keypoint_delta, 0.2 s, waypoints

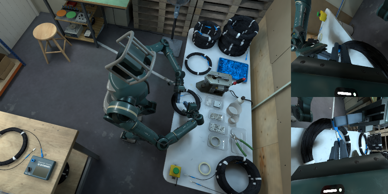R 304 1227 556, -26 52 81, 10 -82 56, 5. L 246 1217 565, -8 47 -88, -15 86 48, 8. Base. Camera 2053, 0 90 44, 100 0 0

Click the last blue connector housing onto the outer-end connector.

R500500500500496502499504497 L512499502484489495484504503 B500500500
